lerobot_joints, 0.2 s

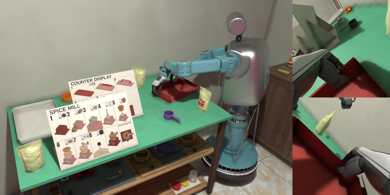R joints 78 -19 -93 72 13 -102 102, 519 141 31, 30 -7 -95, 92 -24 31, 0, tips 19 47 121, 18 56 125, 1 55 127. L joints 103 52 -108 102 58 -92 125, 539 361 29, -2 -5 -100, -32 -95 6, 9, tips 15 -24 124, 21 -48 124, 3 -49 124. Torso joints 205. Base. Camera -243 1838 936, 44 -75 -49, -86 -52 2
{"right_j1.pos": 78.2, "right_j2.pos": -19.3, "right_j3.pos": -93.3, "right_j4.pos": 72.2, "right_j5.pos": 13.2, "right_j6.pos": -102.3, "right_j7.pos": 102.1, "right_grip.pos": 0, "right_thumb_x.pos": 18.6, "right_thumb_y.pos": 47.0, "right_thumb_z.pos": 120.7, "right_index_x.pos": 17.7, "right_index_y.pos": 56.4, "right_index_z.pos": 125.3, "right_middle_x.pos": 1.2, "right_middle_y.pos": 54.7, "right_middle_z.pos": 127.3, "left_j1.pos": 102.9, "left_j2.pos": 52.4, "left_j3.pos": -107.8, "left_j4.pos": 102.0, "left_j5.pos": 58.1, "left_j6.pos": -91.8, "left_j7.pos": 125.3, "left_grip.pos": 10, "left_thumb_x.pos": 14.8, "left_thumb_y.pos": -24.2, "left_thumb_z.pos": 123.7, "left_index_x.pos": 20.6, "left_index_y.pos": -48.3, "left_index_z.pos": 123.9, "left_middle_x.pos": 3.5, "left_middle_y.pos": -48.8, "left_middle_z.pos": 124.2, "t1.pos": 205.2, "forward.pos": 0.0, "left.pos": 0.0, "turn_left.pos": 0.0}

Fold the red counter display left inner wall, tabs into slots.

{"right_j1.pos": 77.5, "right_j2.pos": -19.4, "right_j3.pos": -93.7, "right_j4.pos": 71.4, "right_j5.pos": 13.6, "right_j6.pos": -101.8, "right_j7.pos": 102.3, "right_grip.pos": 1, "right_thumb_x.pos": 18.5, "right_thumb_y.pos": 66.3, "right_thumb_z.pos": 110.6, "right_index_x.pos": 19.3, "right_index_y.pos": 35.4, "right_index_z.pos": 116.1, "right_middle_x.pos": 5.0, "right_middle_y.pos": 40.5, "right_middle_z.pos": 119.2, "left_j1.pos": 102.2, "left_j2.pos": 55.3, "left_j3.pos": -104.9, "left_j4.pos": 98.4, "left_j5.pos": 64.3, "left_j6.pos": -86.4, "left_j7.pos": 118.5, "left_grip.pos": 0, "left_thumb_x.pos": 18.1, "left_thumb_y.pos": -49.2, "left_thumb_z.pos": 115.8, "left_index_x.pos": 19.3, "left_index_y.pos": -32.3, "left_index_z.pos": 115.4, "left_middle_x.pos": 4.8, "left_middle_y.pos": -39.9, "left_middle_z.pos": 118.8, "t1.pos": 204.5, "forward.pos": -0.2, "left.pos": 0.1, "turn_left.pos": 0.0}
